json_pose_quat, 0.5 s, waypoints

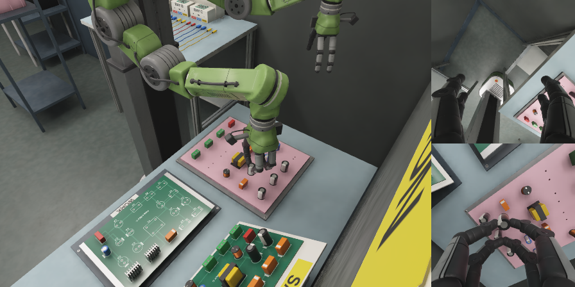R 555 -140 84, 0 1 -100, -87 49 0, 14, tips 18 -13 145, 18 17 145, -18 4 145, -18 -5 145. L 473 295 191, 0 0 -100, 64 -77 0, 126, tips 18 74 147, 18 -74 147, -18 -74 147, -18 74 147. Base. Camera 828 -576 682, -49 50 -71, 73 68 -3
{"right": {"position": [0.555, -0.140, 0.084], "rotation": [0.003, -0.503, 0.864, 0.002], "gripper": 0.014, "thumb": [0.018, -0.013, 0.145], "index": [0.018, 0.017, 0.145], "middle": [-0.018, 0.004, 0.145], "ring": [-0.018, -0.005, 0.145]}, "left": {"position": [0.473, 0.295, 0.191], "rotation": [0.001, 0.940, 0.342, 0.000], "gripper": 0.126, "thumb": [0.018, 0.074, 0.147], "index": [0.018, -0.074, 0.147], "middle": [-0.018, -0.074, 0.147], "ring": [-0.018, 0.074, 0.147]}, "base": [0.000, 0.000, 0.000]}

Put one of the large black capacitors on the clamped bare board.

{"right": {"position": [0.502, -0.330, 0.083], "rotation": [0.002, -0.734, 0.679, 0.000], "gripper": 0.000, "thumb": [0.018, 0.018, 0.126], "index": [0.018, -0.028, 0.116], "middle": [-0.018, -0.037, 0.110], "ring": [-0.018, 0.036, 0.112]}, "left": {"position": [0.472, 0.294, 0.191]}}
